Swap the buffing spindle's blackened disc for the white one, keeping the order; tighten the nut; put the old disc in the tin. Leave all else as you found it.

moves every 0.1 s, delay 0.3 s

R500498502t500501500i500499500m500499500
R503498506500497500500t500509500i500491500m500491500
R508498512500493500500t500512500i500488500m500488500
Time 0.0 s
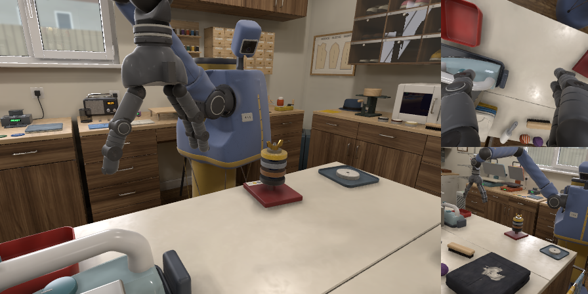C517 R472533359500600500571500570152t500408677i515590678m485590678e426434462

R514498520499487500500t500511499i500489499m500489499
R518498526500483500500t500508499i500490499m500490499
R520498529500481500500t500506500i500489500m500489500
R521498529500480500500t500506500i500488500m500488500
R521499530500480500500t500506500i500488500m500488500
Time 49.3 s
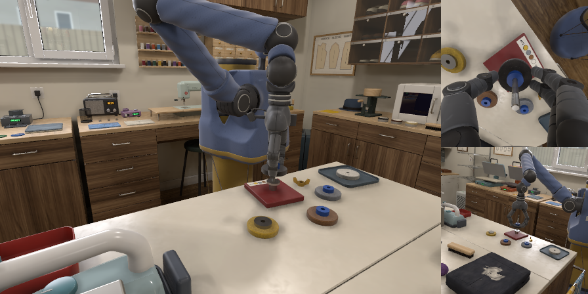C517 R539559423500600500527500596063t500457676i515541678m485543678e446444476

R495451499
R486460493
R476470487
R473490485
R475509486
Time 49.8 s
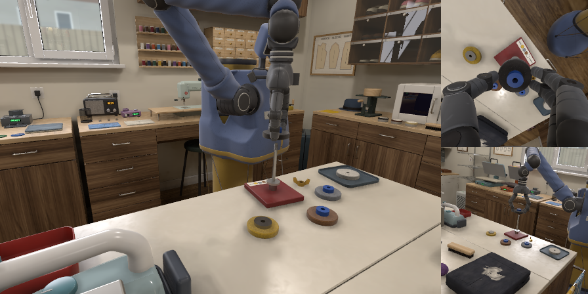C517 R537534422500600500527500596062t500457676i515541678m485542678e448433488

R477529487
R477540487
R476545487
R476545488e490516491
R476545488e496507495
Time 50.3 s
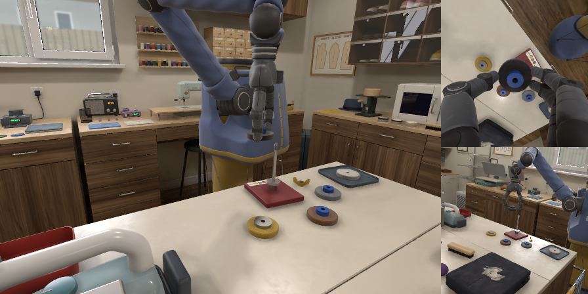C517 R522544412500600501527499596062t500457676i515541678m485542678e441438487

R476544488e494512491
R476545488e488522486
R477546488
R484541491
R492534496
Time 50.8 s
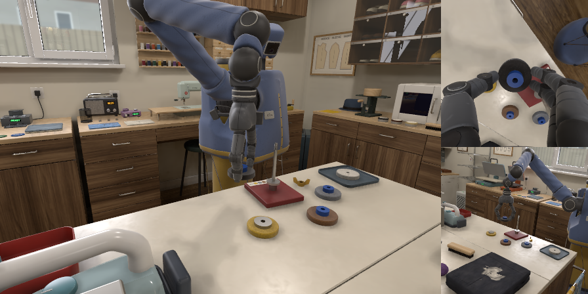C517 R511566406500600501527499596062t500457676i515541678m485542678e437446482

R498522500
R500512502
R500503502
hold
hold
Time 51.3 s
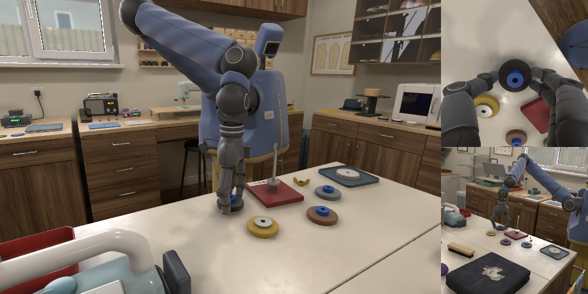C517 R507582403500600500527500596062t500457676i515541678m485542678e434455476

R500499501t500507499i500495499m500495500
R500500501t500502500i500498500m500498500
Rt500499500i500501500m500501500
Rt500498500i500502500m500502500
Rt500497500i500503500m500503500
Rt500496500i500504500m500504500
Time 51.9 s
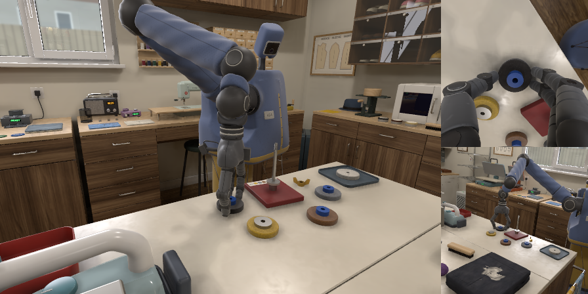C517 R507583403500600500527500596064t500456677i515542678m485543678e433455476

Rt500493500i500507500m500507500
R500497501t500495500m500505500
R500490501
R501481502
R503466503
R507454505
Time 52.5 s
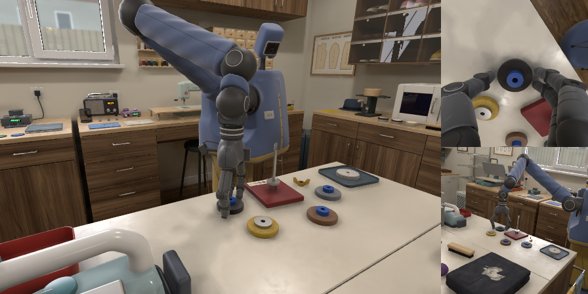C517 R507582403500600500527500596079t500449677i515549678m485550678e434455477

R514449508
R520449512
R524450513
R524451513e519475513
R524451513
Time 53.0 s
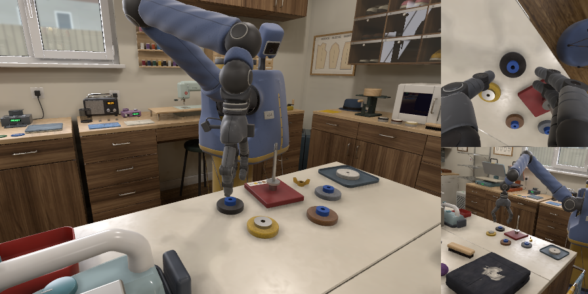C517 R510563405500600500527500596079t500448677i515550678m485550678e437444484

R525451514
R527453515
R529459516
R537474520
R544492523
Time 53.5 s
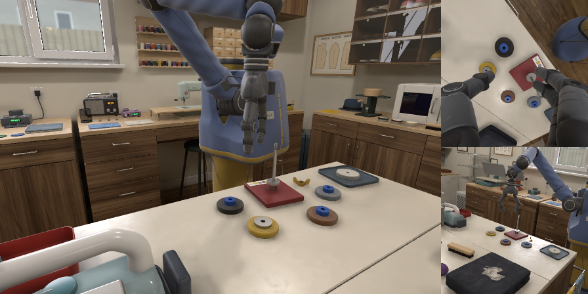C517 R523538412500600500527500596079t500448677i515550678m485550678e447430492

R546510524
R545520524e509513472
R544525524e507521464
R543527523e511518466
R543527523e519511473
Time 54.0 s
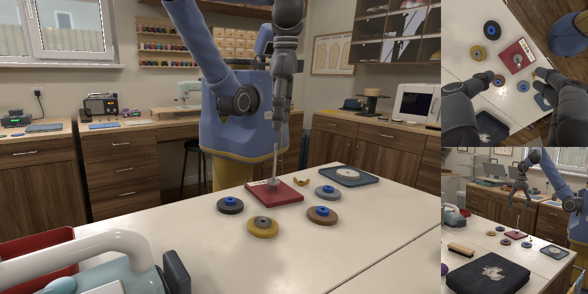C517 R544532422499600500527500596079t500448677i515550678m485550678e457427488

R544526524e520515468
R543526525e520521464
R542527523e524516468
R542527523e531509476
R544526523500500499500e536504480
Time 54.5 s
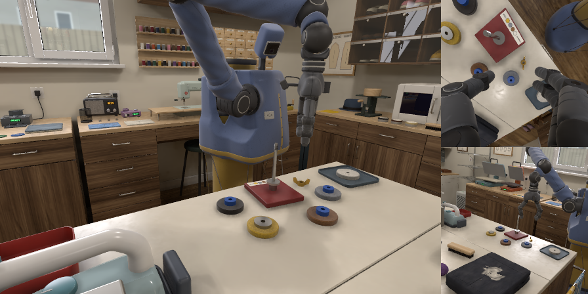C517 R567545434499600500527500596079t500448677i515550678m485550678e468433473

R544526524e539505481
R543526523
R543526523
R542526522e543508482
R540525522e538519475
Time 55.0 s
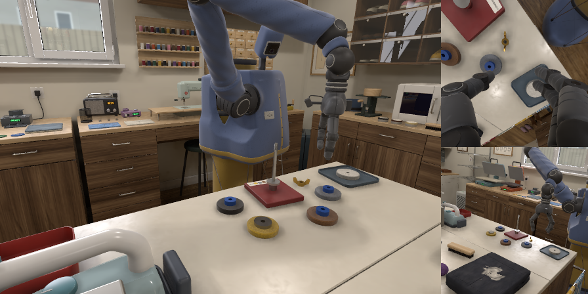C517 R591561447499600500527500596079t500448677i515550678m485550678e490434464

R535522519e530530469
R525516514e518533470
R516509509e509528476
R507503505e503518486
Re500509493
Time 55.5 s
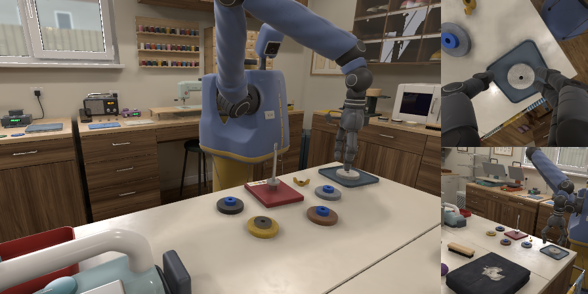C517 R610573457499600500527500596079t500448677i515550678m485550678e509443452

hold
hold
R501504501e500509494
R502509501e501515489
R501514502e502522484
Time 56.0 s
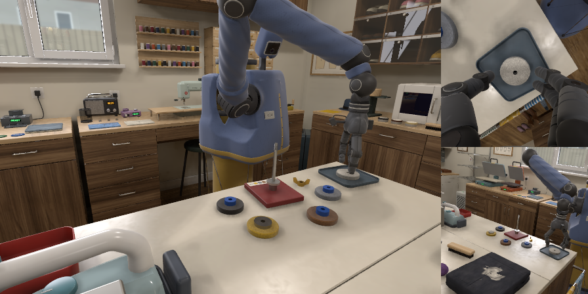C517 R612574458500600500527500596079t500448677i515550678m485550678e510447449

R501515502e503520485
R500513502
R500508502
R500503502
R500500501
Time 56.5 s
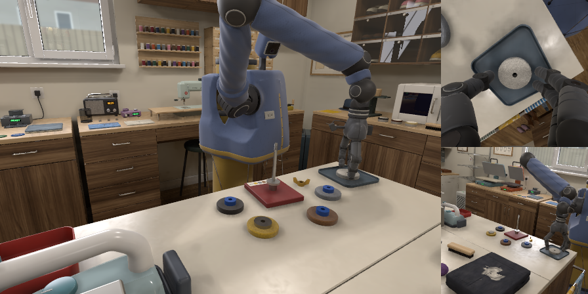C517 R613580458500600500528500596079t500448677i515550678m485550678e512454444

Ri500501500
hold
Rt500504500i500496500m500496500
Rt500505500i500495500m500495500
Rt500505500
Rt500505500i500495500m500495500
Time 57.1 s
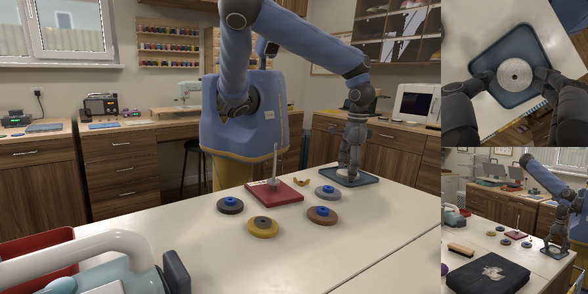C517 R613582458500600501527499596078t500449677i515550678m485550678e512455443

Rt500505500i500495500m500495500
Rt500505500i500495500m500495500
Rt500501500i500499500m500499500
Rt500505499i500496500m500497500
Rt500509498i500494499m500494499
Rt500510498i500492499m500492499
R500498501t500510498i500491499m500491499
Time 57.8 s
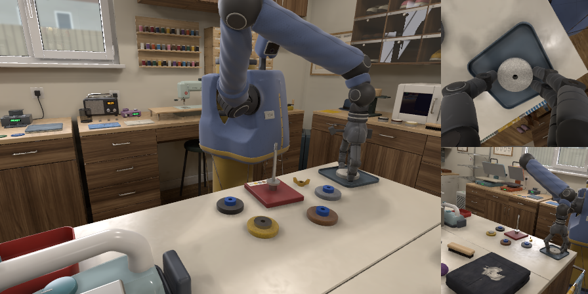C517 R613582458500600501527499596067t500455677i515545678m485545678e512455443

R500491501t500510499i500491499
R498481500
R489468497
R478459492e466491510
R467459487e455495509
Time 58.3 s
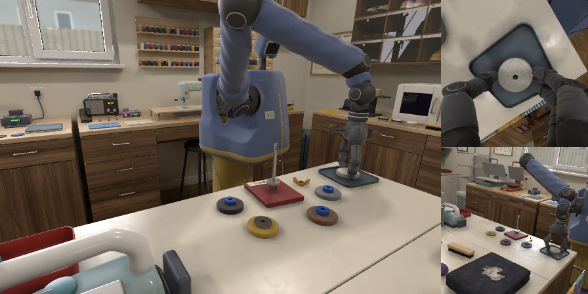C517 R612579457500600501528499596064t500457676i515543678m485544678e511453445

R460463483e452498509
R457465481e451499511
R457465481e453501512
R457465481e456502512
R457465481e459503513
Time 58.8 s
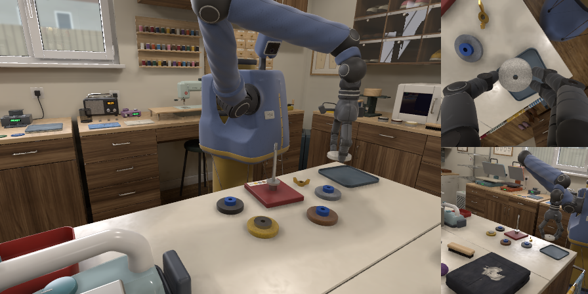C517 R593558449501600500527499596063t500458676i515543678m485543678e487450450

R457466481e461503514
R458466481e465502515
R459467482e469492521
R460470483e473483529
R458479482e474478535
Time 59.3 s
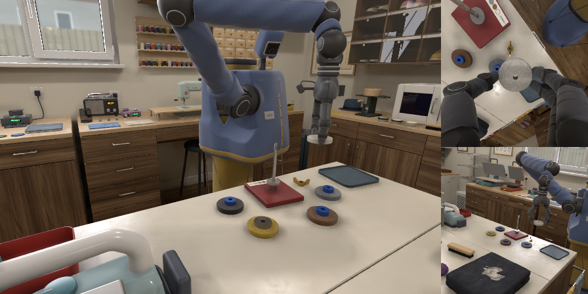C517 R573542439501600501527499596063t500458676i515543678m485543678e465451458

R453491480e474479537
R452503479e477480537
R454511480e483479536
R465512485e491480530
R477507491e498482523
